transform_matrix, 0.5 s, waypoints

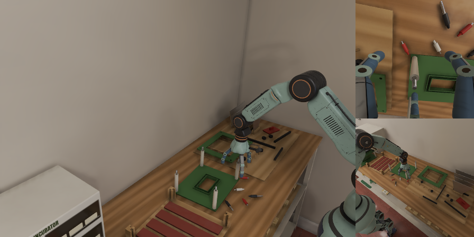R 519 -106 912, -1 0 -100, 36 93 -1, 137, tips 0 -77 146, 66 38 147, -67 38 147. Base. Camera 68 1031 1739, 53 -73 -44, -80 -60 2
matrix: -0.934 0.357 -0.010 0.519 0.357 0.934 -0.005 -0.106 0.007 -0.008 -1.000 0.912; gripper: 0.137; thumb: 0.000 -0.077 0.146; index: 0.066 0.038 0.147; middle: -0.067 0.038 0.147
base: 0.000 0.000 0.000

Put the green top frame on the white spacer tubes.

matrix: -0.893 0.451 0.014 0.530 0.450 0.893 -0.006 -0.105 -0.015 0.001 -1.000 1.017; gripper: 0.138; thumb: 0.000 -0.076 0.146
